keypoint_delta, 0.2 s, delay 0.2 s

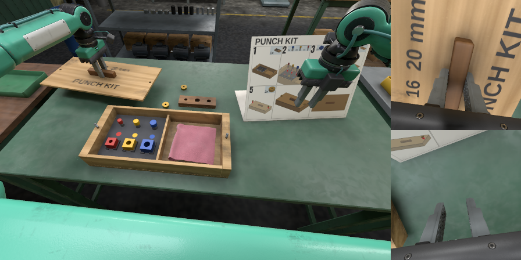R 322 341 360, 0 100 -1, 100 0 -10, 30. L -397 426 632, 0 100 -1, -21 -1 -98, 22. Base. Head 6 53. Camera 1320, 0 80 60, 100 0 0

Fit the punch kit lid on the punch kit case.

R500500500500501499500501499 L525453474504501521495500481 B500500500 E500500
